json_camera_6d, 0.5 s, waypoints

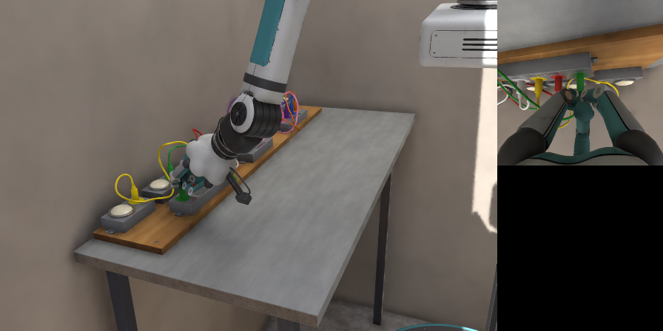R -131 39 967, -57 49 66, -81 -48 -34, 22, tips 0 20 114, -5 6 129, 9 12 147, 15 -16 87, -14 -4 147. Base. Camera 473, -5 -92 -38
{"arm": {"position": [-0.131, 0.039, 0.967], "rotation": [-0.155, 0.727, -0.669, -0.808, -0.483, -0.338], "gripper": 0.022, "thumb": [0.000, 0.020, 0.114], "index": [-0.005, 0.006, 0.129], "middle": [0.009, 0.012, 0.147], "ring": [0.015, -0.016, 0.087], "little": [-0.014, -0.004, 0.147]}, "base": [0.000, 0.000, 0.000]}

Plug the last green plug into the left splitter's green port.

{"arm": {"position": [-0.055, -0.049, 0.935], "rotation": [-0.130, 0.716, -0.686, -0.836, -0.451, -0.312], "gripper": 0.025, "thumb": [0.000, 0.026, 0.107], "index": [-0.015, 0.005, 0.118], "middle": [0.008, 0.012, 0.147], "ring": [0.012, -0.017, 0.093], "little": [-0.014, -0.004, 0.146]}, "base": [0.000, 0.000, 0.000]}
